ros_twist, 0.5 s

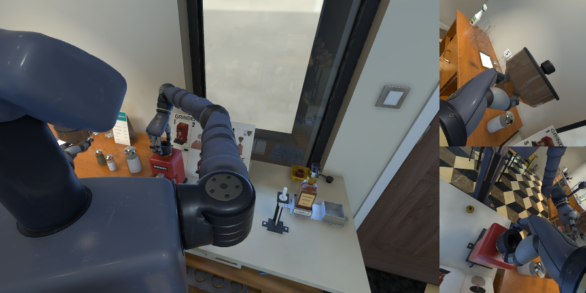R 582 -97 237, 0 0 -100, -82 58 0, 54, tips 15 13 124, 24 82 126, 6 82 125, -10 40 65, -21 39 58. L 589 173 303, 75 -66 -4, -66 -75 4, 18, tips 18 -38 124, 24 -80 129, 3 -63 127, -13 -113 120, -31 -111 98. Base. Camera -162 -162 763, 78 -18 -59, -23 -97 0

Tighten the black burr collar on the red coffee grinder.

right_twist: {linear: {x: 0.000, y: -0.001, z: 0.000}, angular: {x: 0.00, y: -0.01, z: -1.83}}
right_gripper: {position: 0.037}
right_thumb: {thumb_x: 0.002, thumb_y: 0.030, thumb_z: -0.013}
right_index: {index_x: -0.001, index_y: -0.020, index_z: -0.004}
right_middle: {middle_x: -0.002, middle_y: -0.018, middle_z: -0.006}
right_ring: {ring_x: 0.000, ring_y: 0.000, ring_z: -0.008}
right_little: {little_x: 0.001, little_y: 0.001, little_z: -0.006}
left_twist: {linear: {x: 0.000, y: 0.000, z: 0.000}, angular: {x: 0.00, y: 0.00, z: 0.00}}
left_gripper: {position: 0.003}
left_thumb: {thumb_x: 0.000, thumb_y: 0.000, thumb_z: 0.000}
left_index: {index_x: 0.000, index_y: 0.000, index_z: 0.000}
left_middle: {middle_x: 0.000, middle_y: 0.000, middle_z: 0.000}
left_ring: {ring_x: 0.000, ring_y: 0.000, ring_z: 0.000}
left_little: {little_x: 0.000, little_y: 0.000, little_z: 0.000}
cmd_vel: {linear: {x: 0.000, y: 0.000}, angular: {z: 0.000}}
